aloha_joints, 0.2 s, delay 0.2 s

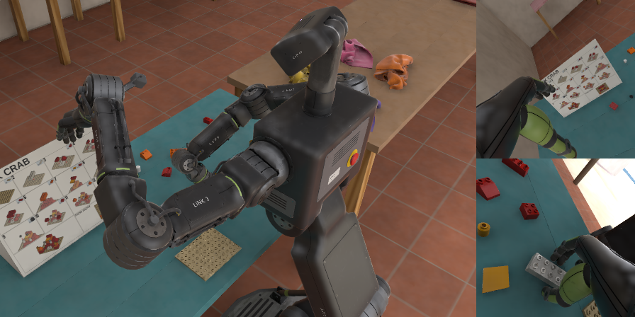R joints 65 -1 -107 70 -89 98 33, 332 -15 20, 0 0 -100, -73 -69 0, 47, tips 15 16 124, 24 78 126, 6 77 125, -10 40 66, -21 39 60. L joints 17 106 14 119 100 -77 33, 377 371 472, 0 0 -100, -100 0 0, 96, tips 15 12 123, 21 -106 124, 4 -106 125, -13 -107 122, -28 -104 102. Torso joints 476. Base. Camera -390 820 1164, 46 -60 -65, -77 -64 4
[0.291, 1.857, 0.247, 2.082, 1.750, -1.337, 0.576, 1.00, 0.015, 0.012, 0.123, 0.021, -0.106, 0.124, 0.004, -0.106, 0.125, -0.013, -0.107, 0.122, -0.028, -0.104, 0.102, 1.142, -0.023, -1.874, 1.221, -1.546, 1.708, 0.571, 0.49, 0.015, 0.016, 0.124, 0.024, 0.078, 0.126, 0.006, 0.077, 0.125, -0.010, 0.040, 0.066, -0.021, 0.039, 0.060, 0.476, 0.000, 0.000, 0.000]

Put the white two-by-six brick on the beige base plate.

[0.291, 1.856, 0.246, 2.083, 1.749, -1.337, 0.576, 1.00, 0.015, 0.012, 0.123, 0.021, -0.106, 0.124, 0.004, -0.106, 0.125, -0.013, -0.107, 0.122, -0.028, -0.104, 0.102, 1.114, -0.020, -1.851, 1.208, -1.582, 1.718, 0.564, 0.49, 0.015, 0.016, 0.124, 0.024, 0.078, 0.126, 0.006, 0.077, 0.125, -0.010, 0.040, 0.066, -0.022, 0.039, 0.060, 0.476, 0.000, 0.000, 0.000]
